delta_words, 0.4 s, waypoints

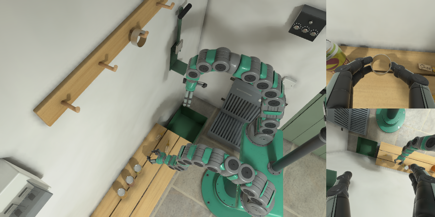R 169 1163 734, 0 100 0, -23 0 -97, 126, tips 0 -75 146, 12 74 147, -12 74 147. L -62 1768 562, -70 59 40, 50 0 87, 36, tips 0 28 145, 12 -25 147, -12 -26 146. Camera 1864, 1 88 48, 100 -2 0

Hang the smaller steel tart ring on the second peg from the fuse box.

R right 0 tipaway 0 L left 3 up 150 near 12 ccw 1 close 15t500492498i500508498m500506499
